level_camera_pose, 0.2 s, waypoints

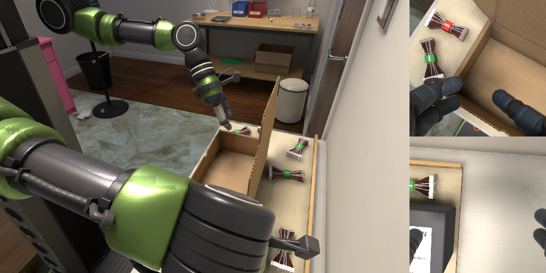R 68 402 171, 20 98 -3, -21 1 -98, 120, tips 0 -69 146, 12 68 147, -12 68 147. L 55 389 596, 40 91 11, 7 9 -99, 32, tips 0 24 144, 12 -25 146, -12 -25 146. Base. Camera 1333, -1 60 80, 100 2 0
R517600293520598497479501402120t500500500i500500500m500500500 L514597399540591511507509401032t500500500i500500500m500500500 B500500500

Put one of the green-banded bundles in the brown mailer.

R523600286519598495468501405120 L511598393541590513524503403039t500505501i500497501m500497501
